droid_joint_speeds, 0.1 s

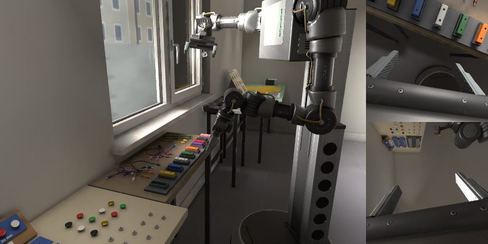R joints 95 41 -101 131 -19 -13 -95, 449 -8 1224, 21 87 -45, -98 16 -15, 110. L joints -8 3 -19 116 10 -85 -7, 417 158 863, 38 -11 -92, -28 -96 0, 110. Torso joints 882. Base. Camera 559 1132 1235, -3 -96 -27, -100 3 -2

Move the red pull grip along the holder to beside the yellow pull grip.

[-0.66, 0.28, 0.23, 0.09, 0.22, -0.59, 0.55, 0.00, -0.01, -0.01, 0.02, -0.02, 0.00, 0.02, -0.02, 0.00, 0.007, 0.000, 0.000, 0.00]
